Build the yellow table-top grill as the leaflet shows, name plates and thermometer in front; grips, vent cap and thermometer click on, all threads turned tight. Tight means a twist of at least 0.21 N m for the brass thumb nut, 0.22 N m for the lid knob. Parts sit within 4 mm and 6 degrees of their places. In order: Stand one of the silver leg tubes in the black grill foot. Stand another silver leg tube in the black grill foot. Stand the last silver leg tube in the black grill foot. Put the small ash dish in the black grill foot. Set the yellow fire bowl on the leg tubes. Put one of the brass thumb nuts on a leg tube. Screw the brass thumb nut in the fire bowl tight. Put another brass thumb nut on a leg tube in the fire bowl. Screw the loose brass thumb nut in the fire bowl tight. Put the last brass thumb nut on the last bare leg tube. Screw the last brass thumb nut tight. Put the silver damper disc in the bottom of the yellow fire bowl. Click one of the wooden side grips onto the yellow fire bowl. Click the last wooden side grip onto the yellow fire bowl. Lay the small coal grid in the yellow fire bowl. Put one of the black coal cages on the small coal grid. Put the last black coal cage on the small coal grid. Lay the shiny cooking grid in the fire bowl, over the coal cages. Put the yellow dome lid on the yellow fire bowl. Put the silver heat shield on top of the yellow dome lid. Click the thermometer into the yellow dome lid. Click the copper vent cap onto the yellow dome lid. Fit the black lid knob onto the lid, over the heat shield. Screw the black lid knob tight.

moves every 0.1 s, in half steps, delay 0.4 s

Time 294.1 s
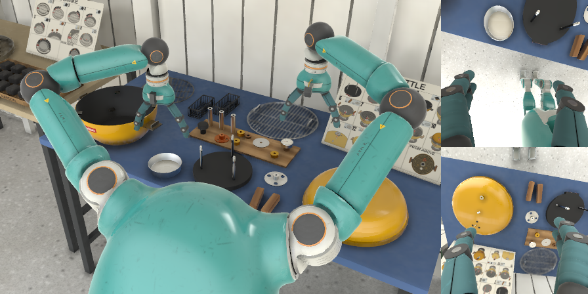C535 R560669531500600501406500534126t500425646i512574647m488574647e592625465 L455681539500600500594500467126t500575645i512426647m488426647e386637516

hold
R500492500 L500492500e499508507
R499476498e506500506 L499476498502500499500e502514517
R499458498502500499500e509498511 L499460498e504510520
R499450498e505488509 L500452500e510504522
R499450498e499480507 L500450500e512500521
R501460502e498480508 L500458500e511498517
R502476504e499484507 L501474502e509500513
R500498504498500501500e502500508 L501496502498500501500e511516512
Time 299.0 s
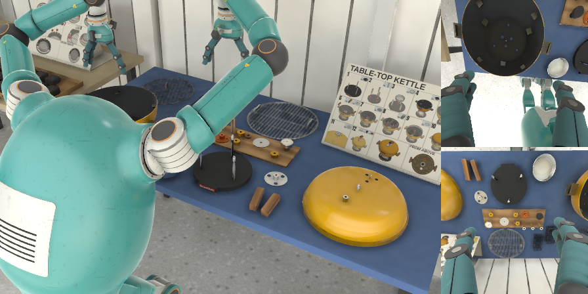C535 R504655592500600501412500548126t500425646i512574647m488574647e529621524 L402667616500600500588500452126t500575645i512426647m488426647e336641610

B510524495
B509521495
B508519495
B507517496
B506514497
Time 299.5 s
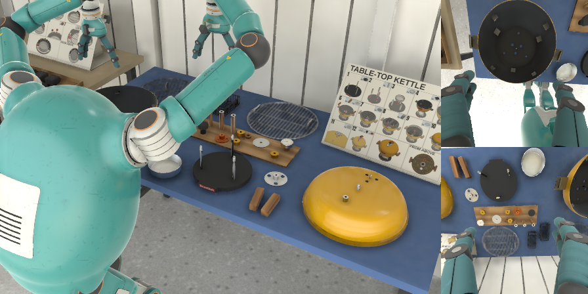C535 R496655603500600501414500550126t500425646i512574647m488574647e518621534 L395667629500600500587500450126t500575645i512426647m488426647e328641625

B504512497
B503509498
B503506499
B502504499
hold
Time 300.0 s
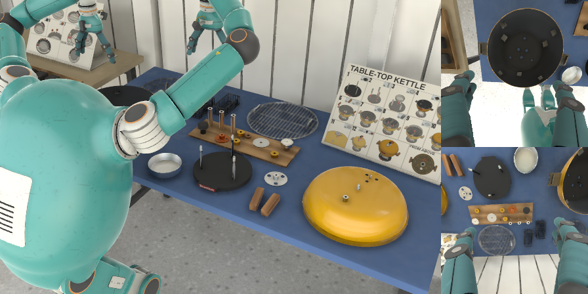C535 R491655609501600501414500552126t500425646i512574647m488574647e512621541 L391667637500600500586500449126t500575645i512426647m488426647e324641635

hold
hold
hold
hold
R508520509500488500500t500502500i500498500m500498500e502502499
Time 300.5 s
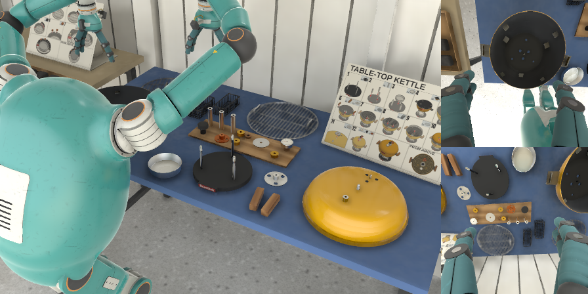C535 R490655611500600501415500552126t500425646i512574647m488574647e510621543 L390667640500600500586500448126t500575645i512426647m488426647e322641638

R516542515500474500500t500511500i500489500m500489500e503506500
R526564525500462500500t500512500i500488500m500488500e508524506
R534582531500452500500t500510499i500489499m500489499e511542517
R534594534498448501500t500507499i500490499m500490499e510548518
R534598534500448500500t500506500i500489500m500489500
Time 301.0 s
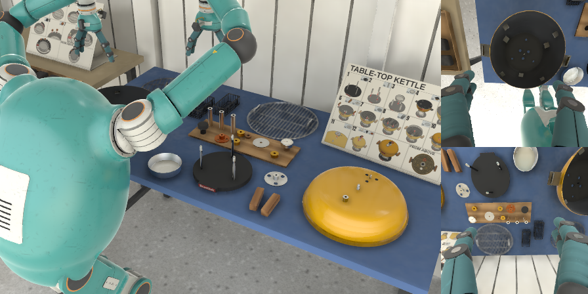C535 R491658612501600501411500546126t500427646i512572647m488572647e510621543 L389667639500600500586500448126t500575645i512426647m488426647e322641638

R533598532501448502500t500506500i500488500m500488500
R532596531501450502500t500506500i500488500m500488500
R533598532502452499500t500508500i500488500m500488500
R532598531502452499500t500508500i500488500m500488500
R529590528502456499500t500509500i500488500m500488500
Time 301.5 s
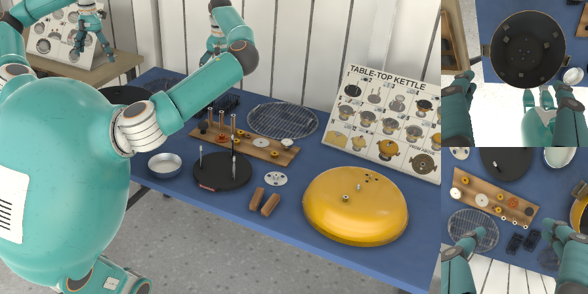C535 R500682621500600500400500502094t500442646i512553647m488553647e513632547 L390667639499600500586500448126t500575645i512426647m488426647e322641638

R525580523502462499500t500509500i500490500m500490500
R516562515500474500500t500509500i500495500m500495500
R509542508500486500500t500510500i500496500m500496500
R504520505t500511500i500498500m500498500
Rt500506499i500493499m500493499
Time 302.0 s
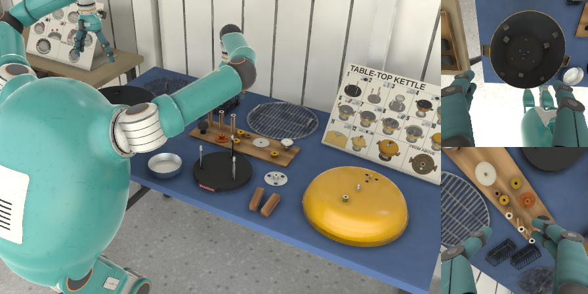C535 R509708629500600500409500460064t500454646i512535647m488535647e512647554 L390667639500600500586500448126t500575645i512426647m488426647e322641638

Rt500502500i500499500m500499500
Rt500506499i500496499m500496499
R500502500t500504500i500497500m500497500
R505510493t500504500i500496500m500496500
R510522487t500504501i500496501m500496501
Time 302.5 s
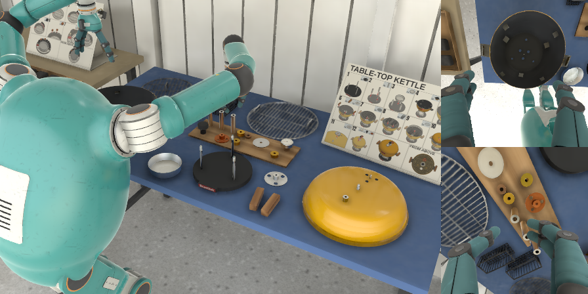C535 R511716630500600500413500451043t500467645i512527646m488527646e510652556 L390667639500600500586500448126t500575645i512426647m488426647e322641638

R507530489t500504501i500496501m500496501
R502532496t500505500i500496500m500496500
R500530500t500506500i500495500m500495500
R500524500t500506500i500494500m500494500
R502514499t500505500i500495500m500495500
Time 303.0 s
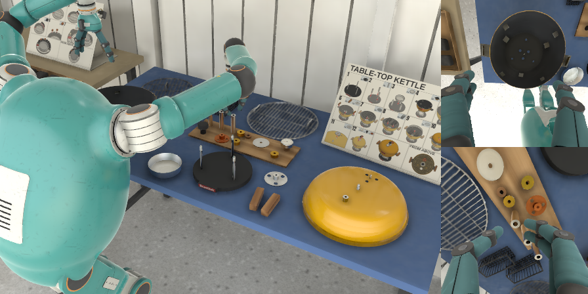C535 R512719629500600500413500451033t500473646i512523647m488523647e512653555 L390667639500600500586500448126t500575645i512426647m488426647e322641638

Rt500505500i500494500m500494500
R500500500t500505500i500494500m500494500
Rt500505500i500495500m500495500
Rt500505500i500494500m500494500
Rt500501500i500494500m500499500
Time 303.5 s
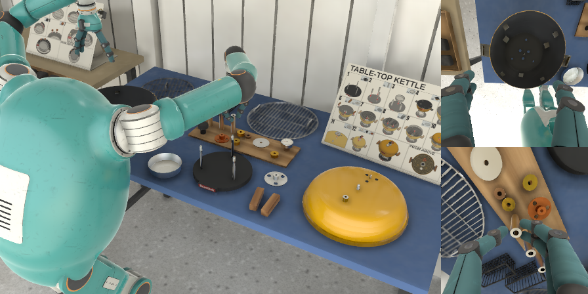C535 R512725628500600500413500451018t500481646i512516647m488516647e512657555 L390667639500600500586500448126t500575645i512426647m488426647e322641638

Rt500505498i500496498m500496498
Rt500510495i500494496m500493496
Rt500515493i500491495m500490495
Rt500513494
hold
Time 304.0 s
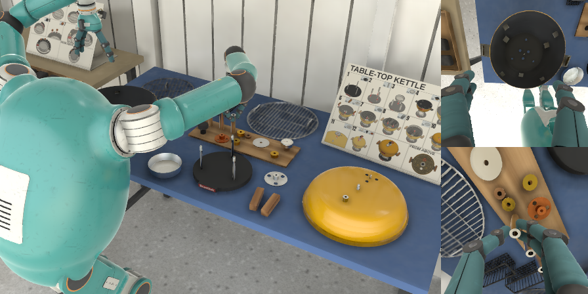C535 R512725628500600500413500451009t500485646i512510648m488511647e512657555 L390667639500600500586500448126t500575645i512426647m488426647e322641638

hold
R500482500
R500464500
R499452498
R498446491
R499440462500498500500
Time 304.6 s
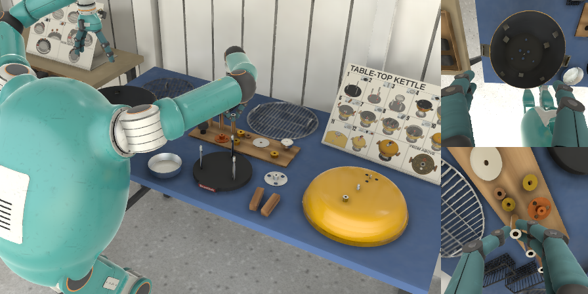C535 R512725628500600500413500451006t500487645i512510646m488510646e512657555 L390667639500600500586500448126t500575645i512426647m488426647e322641638

R497438429500496500500
R497440408500496500500
R497444400498496501500
R494444397498496501500
R494448397498496501500
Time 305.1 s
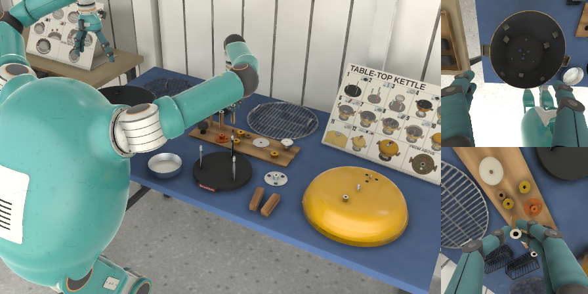C535 R512712625500600500413500451006t500487645i512510646m488510646e515650550 L389667640500600500586500448126t500575645i512426647m488426647e322641638

R494460392498494501500
R495474389
R495488386497496503500
R494496385497494503500
R494500392
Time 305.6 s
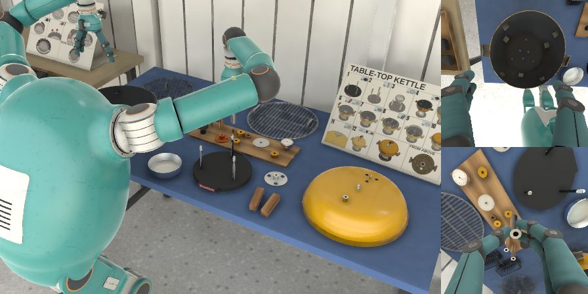C535 R510697598501600501415501447006t500487645i512510646m488510646e526640525 L390667639500600500586500448126t500575645i512426647m488426647e322641638

R495502402498496501500
R496508427
R496512456498498501500
R499508480
hold
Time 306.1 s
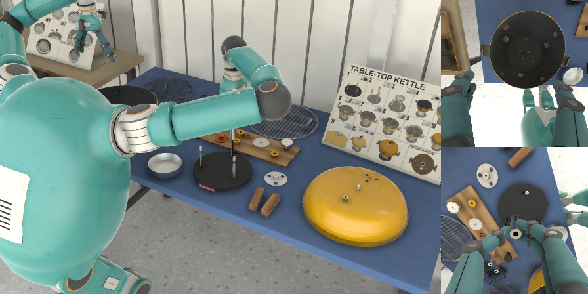C535 R509693570500600500417501444006t500487645i512510646m488510646e528637496 L390667639500600500586500448126t500575645i512426647m488426647e322641638

R500500500
hold
hold
R502504499
R503506495500500503500
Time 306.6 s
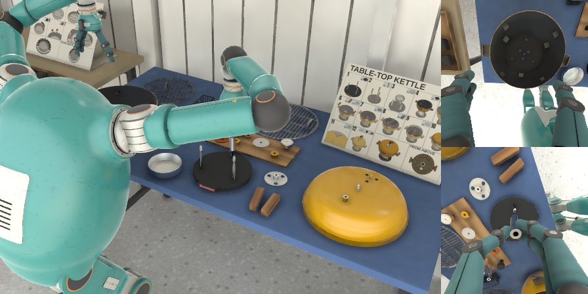C535 R508695556500600500418500442006t500487645i512510646m488510646e526636484 L390667639500600500586500448126t500575645i512426647m488426647e322641638

R505508493
R505508493
R503506495
R503506495498500501500
R503508495500500503500
R505508496
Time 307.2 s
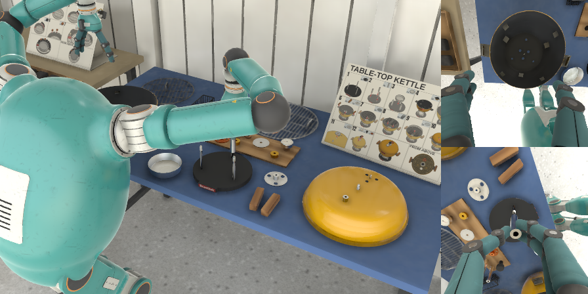C535 R509696555499600500418499442006t500487645i512510646m488510646e525636483 L390667639500600500586500448126t500575645i512426647m488426647e322641638

R503508497
R502510499
R499510498
R498510501
R500510500
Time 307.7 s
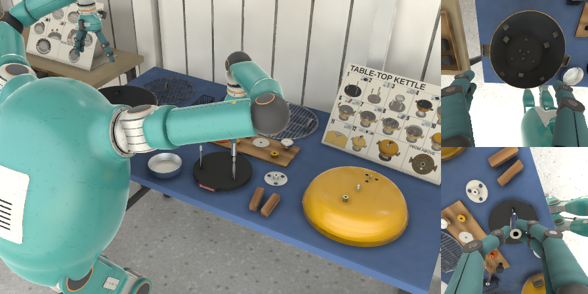C535 R510698554497600500419498442006t500487645i512510646m488510646e525636481 L390667639500600500586500448126t500575645i512426647m488426647e322641638

R500510500
R500510500
R500510500
hold
hold
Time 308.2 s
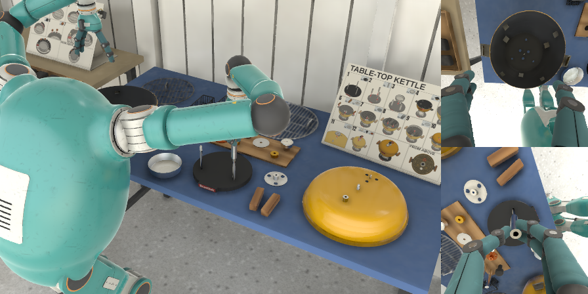C535 R510701554497600499419498442006t500487645i512510646m488510646e525637481 L390667639500600500586500448126t500575645i512426647m488426647e322641638

hold
R500520500
R500540500
R500550500
R500552500
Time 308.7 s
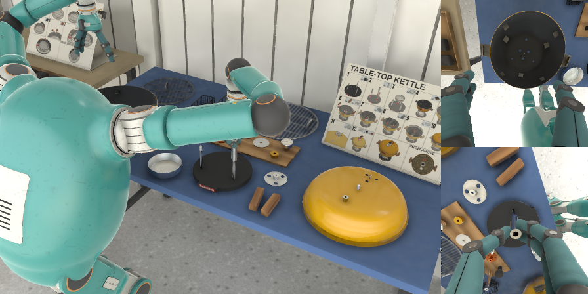C535 R510703554497600499419498442006t500487645i512510646m488510646e525637482 L390667639500600500586500448126t500575645i512426647m488426647e322641638

R500554500
R500550500
R500542500
R500534500
R500518500
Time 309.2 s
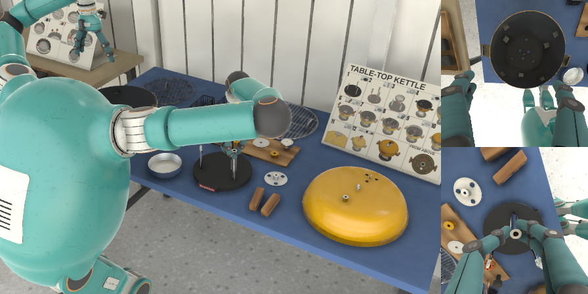C535 R510714554497600499419497442006t500487645i512510646m488510646e526639483 L390667639500600500586500448126t500575645i512426647m488426647e322641638

R500504500
hold
hold
Rt500506498i500495498m500495498
Rt500499500i500499500m500499500
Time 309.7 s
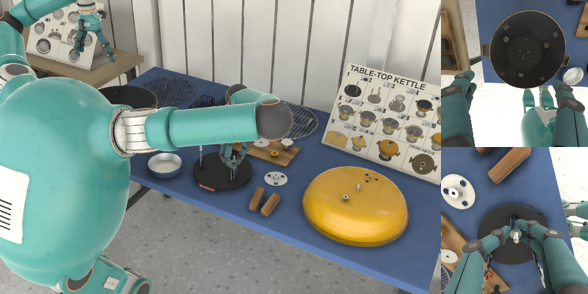C535 R510723554497600499419498442006t500487645i512510646m488510646e527642485 L390667639500600500586500448126t500575645i512426647m488426647e322641638

Rt500498500i500501500m500501500
R500496500t500498500i500503500m500503500
R500482500t500497500i500504500m500504500
R500464500t500492500i500511500m500510500
R500450500t500485500i500517500m500516500
R499444508t500488500m500514500
R497452542500502500500e505492540
R491466582e515500582
R489482607499504498500
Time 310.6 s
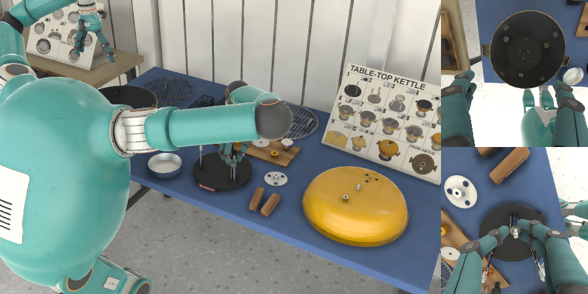C535 R510719554497600499419498442017t500481645i512515647m488515646e527641484 L390667639500600500586500448126t500575645i512426647m488426647e322641638

R488496618499504498500
R486504622500504497500
R486508622502504499500
R486512622502506499500
R488516621e468518614
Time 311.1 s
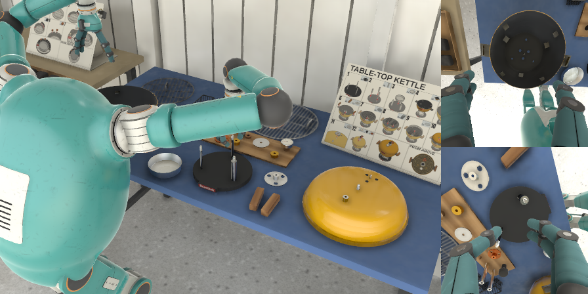C535 R508708569498600499417498444043t500469645i512529647m488529646e529640498 L390667639499600500586500448126t500575645i512426647m488426647e322641638

R488518621503504497500e459516612
R486518619503504497500
R487520614503504497500
R489518604503504497500
R492514580
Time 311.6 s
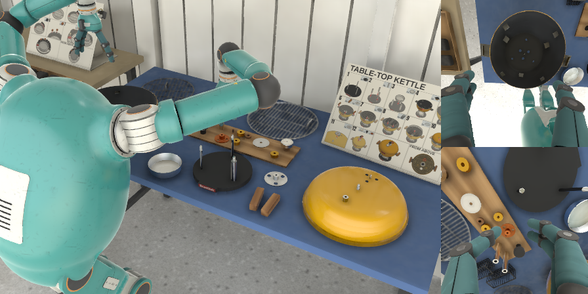C535 R504710603498600499415498447043t500469645i512529647m488529646e525647532 L390667639499600500586500448126t500575645i512426647m488426647e322641638

R496510554502502499500
R501506526
R502502509
R503500500502500499500
hold
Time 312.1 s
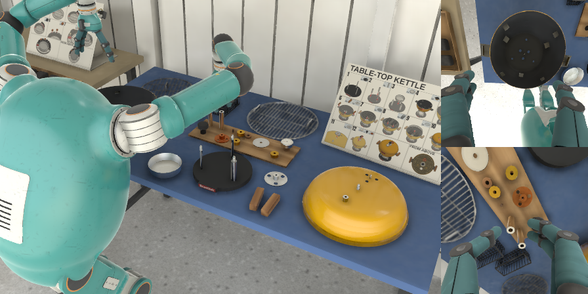C535 R501715632499600499413499450043t500469645i512529647m488529646e509652558 L389667639499600500586500448126t500575645i512426647m488426647e322641638

R500504500t500504500i500496500m500496500
R501522502t500505500i500495500m500495500
R503540500i500495500
R503544500t500505500i500495500m500495500
R501536502t500505500i500495500m500495500
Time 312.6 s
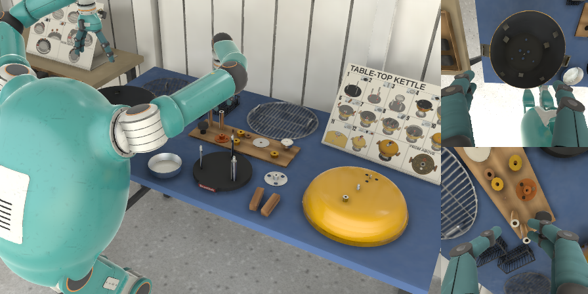C535 R501716635500600500413500451043t500469645i512529647m488529646e506653561 L390667639500600500586500448126t500575645i512426647m488426647e322641638

R500520500t500505500i500495500m500495500
R500506500t500504500i500495500m500495500
Rt500504500i500495500m500495500
Rt500504500i500495500m500495500
Rt500504500i500495500m500495500
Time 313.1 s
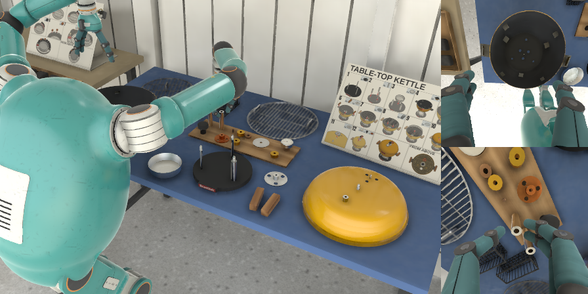C535 R501724635500600500413500451029t500477645i512522647m488522646e506658561 L390667639500600500586500448126t500575645i512426647m488426647e322641638

Rt500504500i500495500m500495500
Rt500504500i500495500m500495500
Rt500504500i500495500m500495500
Rt500499500i500495500m500498500
Rt500504498i500497498m500497498
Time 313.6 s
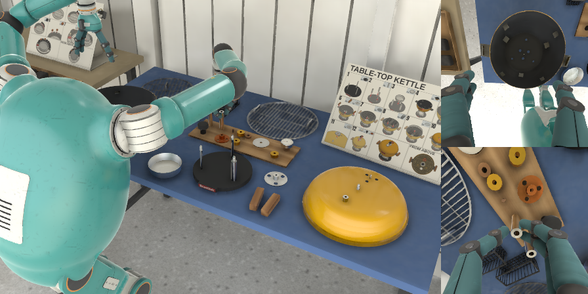C535 R501725635500600500413500451015t500483645i512515647m488515646e506658561 L390667639500600500586500448126t500575645i512426647m488426647e322641638

Rt500510496i500494497m500494497
Rt500514494i500492496m500492496
Rm500492497
Ri500491496m500491496
hold
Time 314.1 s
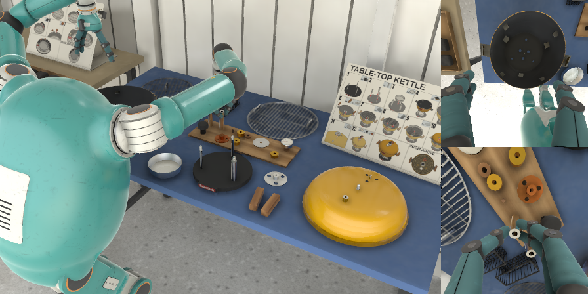C535 R501725635500600500413500451009t500485646i512510647m488511647e506658561 L390667639500600500586500448126t500575645i512426647m488426647e322641638

hold
R500482500
R500464500
R502450499
R501444489
R505440456500498500500
